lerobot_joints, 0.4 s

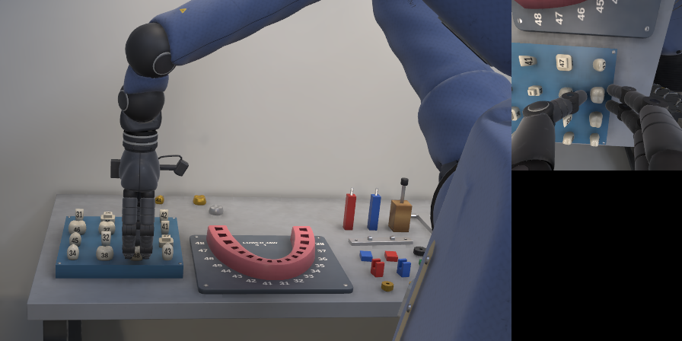R joints -38 133 28 115 -60 20 29, 670 -436 859, 1 -1 -100, -44 90 -1, 33, tips 0 -29 177, 15 27 178, -15 27 178. Torso joints 510. Base. Camera 94 777 1420, 27 -92 -30, -95 -31 7
{"j1.pos": -38.3, "j2.pos": 132.7, "j3.pos": 27.5, "j4.pos": 114.9, "j5.pos": -59.6, "j6.pos": 20.5, "j7.pos": 28.9, "grip.pos": 22, "thumb_x.pos": 0.0, "thumb_y.pos": -28.5, "thumb_z.pos": 176.7, "index_x.pos": 15.2, "index_y.pos": 27.2, "index_z.pos": 178.1, "middle_x.pos": -15.2, "middle_y.pos": 27.3, "middle_z.pos": 178.1, "t1.pos": 509.6, "forward.pos": 0.0, "left.pos": 0.0, "turn_left.pos": 0.0}

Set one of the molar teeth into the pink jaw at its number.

{"j1.pos": -38.8, "j2.pos": 132.6, "j3.pos": 27.4, "j4.pos": 115.0, "j5.pos": -59.1, "j6.pos": 19.8, "j7.pos": 29.0, "grip.pos": 21, "thumb_x.pos": 0.0, "thumb_y.pos": -26.7, "thumb_z.pos": 176.7, "index_x.pos": 15.2, "index_y.pos": 25.3, "index_z.pos": 178.1, "middle_x.pos": -15.2, "middle_y.pos": 25.3, "middle_z.pos": 178.1, "t1.pos": 509.6, "forward.pos": -0.1, "left.pos": 0.0, "turn_left.pos": 0.0}
